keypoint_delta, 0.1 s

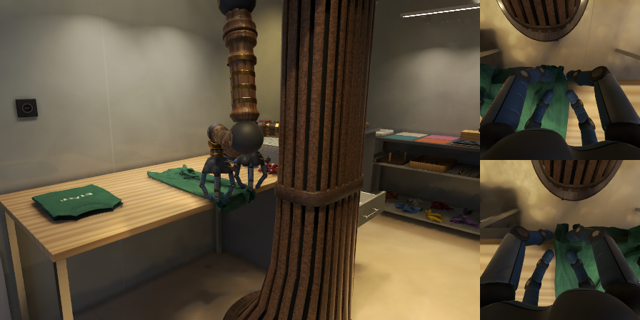R 51 490 1593, 0 100 1, -100 0 -1, 45, tips 0 -33 179, 32 0 179, 0 32 179, -32 0 179. L -98 489 1437, 0 100 0, 2 0 -100, 44, tips 0 31 179, 32 0 179, 0 -32 179, -32 0 179. Base. Camera 1319, 0 22 98, 100 0 0

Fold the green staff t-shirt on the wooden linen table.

R500500500495500500504500500t500501499i500500500m500501500r501500500 L500500500500500495500500504t500500500i500500500m500500500r500500500 B500500500
